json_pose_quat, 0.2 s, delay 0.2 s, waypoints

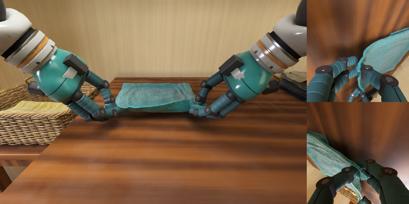R 486 -104 812, 44 46 -77, -86 -1 -50, 0, tips 0 -5 146, 12 4 147, -12 7 149. L 470 92 817, 44 -48 -76, 86 -1 51, 0, tips 0 3 145, 12 -8 147, -12 -5 146. Base. Head 0 24. Camera 190 0 956, 91 0 -41, 0 -100 0
{"right": {"position": [0.486, -0.104, 0.812], "rotation": [0.339, -0.711, 0.616, -0.017], "gripper": 0.000, "thumb": [0.000, -0.005, 0.146], "index": [0.012, 0.004, 0.147], "middle": [-0.012, 0.007, 0.149]}, "left": {"position": [0.470, 0.092, 0.817], "rotation": [0.347, 0.709, 0.613, 0.010], "gripper": 0.000, "thumb": [0.000, 0.003, 0.145], "index": [0.012, -0.008, 0.147], "middle": [-0.012, -0.005, 0.146]}, "base": [0.000, 0.000, 0.000], "head": [0.002, 0.419]}

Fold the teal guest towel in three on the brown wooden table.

{"right": {"position": [0.484, -0.105, 0.810], "rotation": [0.337, -0.711, 0.617, -0.017], "thumb": [0.000, -0.011, 0.143], "index": [0.012, 0.012, 0.145], "middle": [-0.012, 0.013, 0.146]}, "left": {"position": [0.468, 0.093, 0.814], "rotation": [0.346, 0.710, 0.614, 0.010], "thumb": [0.000, 0.011, 0.143], "index": [0.012, -0.015, 0.146], "middle": [-0.012, -0.014, 0.146]}}
